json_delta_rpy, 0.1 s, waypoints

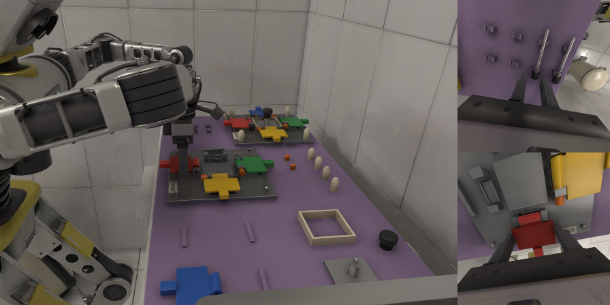R 377 38 57, -1 0 -100, 0 -100 0, 79. L 377 385 39, -1 0 -100, -100 0 1, 27. Base. Camera 378 -732 461, 13 89 -44, 99 -13 3

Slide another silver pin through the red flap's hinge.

{"right": {"position": {"x": 0.0, "y": 0.0, "z": -8.0}, "rotation": {"roll": 0.0, "pitch": 0.0, "yaw": -0.5}, "grip": 0.67}, "left": {"position": {"x": -1.0, "y": -0.4, "z": -2.6}, "rotation": {"roll": -0.4, "pitch": -0.5, "yaw": 0.0}}, "base": {"forward": -0.1, "left": 0.0, "turn_left": 0.0}}
